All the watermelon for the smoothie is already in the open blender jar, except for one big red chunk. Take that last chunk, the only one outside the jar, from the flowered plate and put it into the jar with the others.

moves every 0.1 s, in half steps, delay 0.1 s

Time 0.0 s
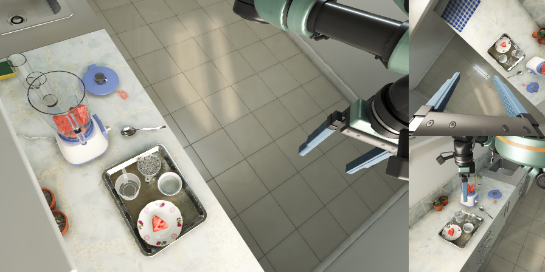C562 R576606296501600498405502532080e538573355

hold
R500504500
R500514500e500514500
R500528500e500528500
R500538500e500538500
R500548500e498544500
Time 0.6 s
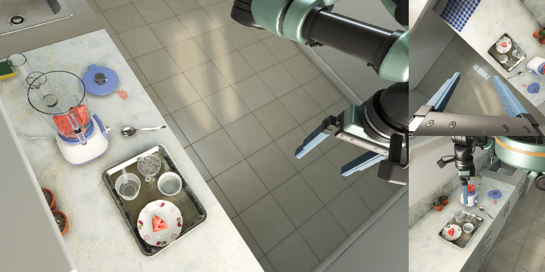C562 R576614296501600498405502532080e538578355

R500550500e496546501
R500542500e500540500
R500540500e500540500
R500538500e500538500
R500536500e500536500
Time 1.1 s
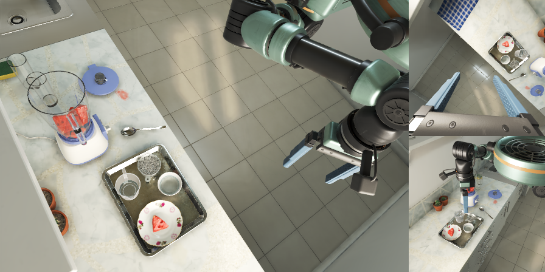C562 R576625296501600498405502532080e538590355

R500534500e502536500
R500540500e500542500
R500540500e500540500
R500538500e500538500
R500538500e500538500
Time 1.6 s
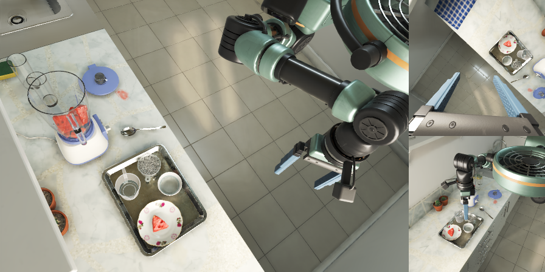C562 R576635296501600498405502532080e538601355

R500536500e500538500
R500528500e504534501
R500516500e504524499
Re502508498
hold
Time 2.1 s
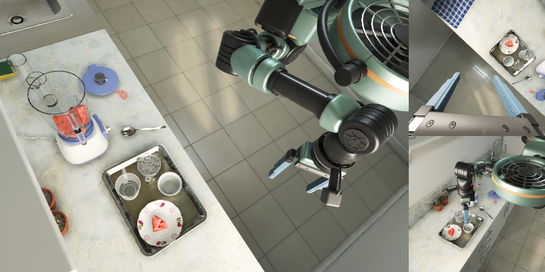C562 R576641296501600498405502532080e539608355

hold
hold
hold
R488520499498504502500
R476540499495508505500
R462556497492512506500
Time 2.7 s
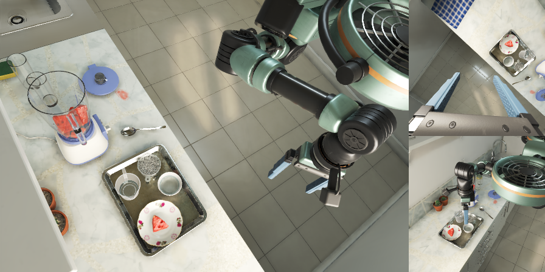C562 R574644295500600497406501534080e536609357

R451568497488516508500
R443576497485520511500
R441578497482522514500
R444574495480524514500
R446568496482524514500
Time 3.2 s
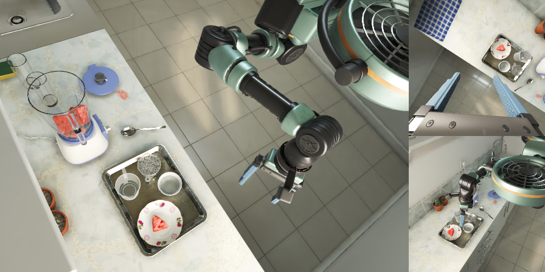C562 R560664294488598485414498551080e525617367

R448564496482524514500
R448562496482524514500e480526524
R449560499482524514500e483528519
R451560499480524514500
R451560497480524514500
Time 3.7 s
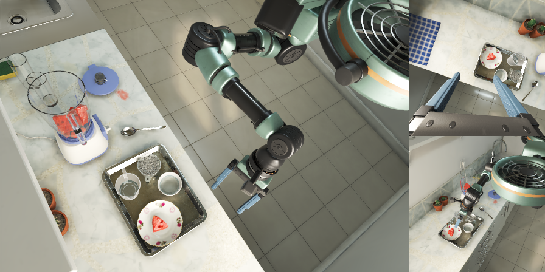C562 R545682294470591473428497570080e520624373

R451560499482526514500
R451560497482526514500
R453562497482524514500
R453564499482524514500
R453568499480524514500
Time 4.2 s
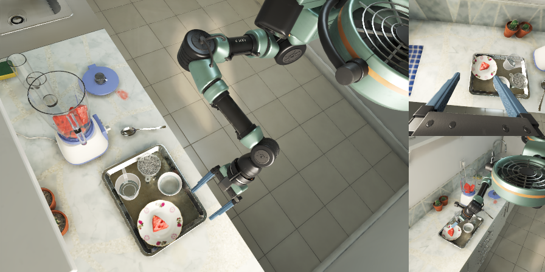C562 R532699293451581467447502585080e519633373

R451572499480524514500
R452578501483524512500
R454584502483524512500
R457586500485520513500
R465580500490516510500
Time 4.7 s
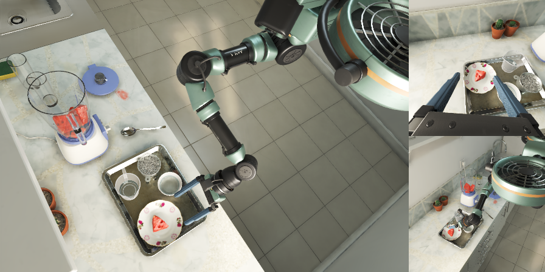C562 R519721293434568467467513593080e521650370

R473570500492510506500
R484554500495504503500
R489538502e508518494
R496520501
hold
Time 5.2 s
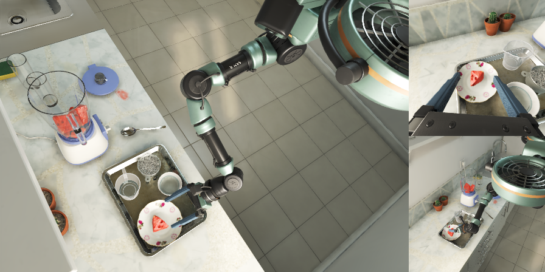C562 R513736293429563469472516595080e523658368

R500500500
hold
R498502500500500500481
R489514495
R479528491
R475540486
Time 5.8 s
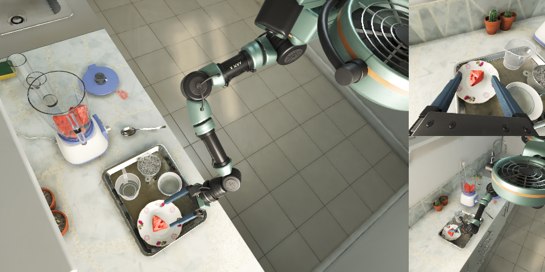C562 R512738292429563469472516595061e524659368

R471546485
R470544487
R474540488
R480532489
R485524493
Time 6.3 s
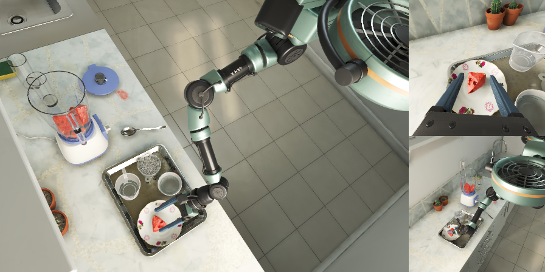C562 R504750289429563469472516595061e527666366

R489520495
R491518496
R494512499500502500500
hold
hold
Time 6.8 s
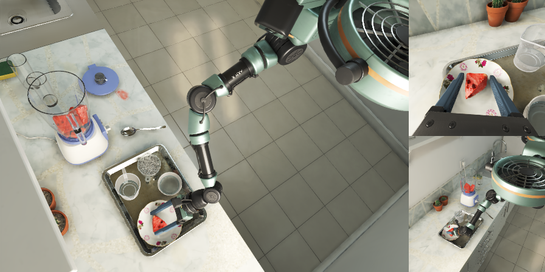C562 R501754287429563469473516595061e529669365

hold
R500498500498500500497
R500498500500500500496
R500500500500500500497
hold
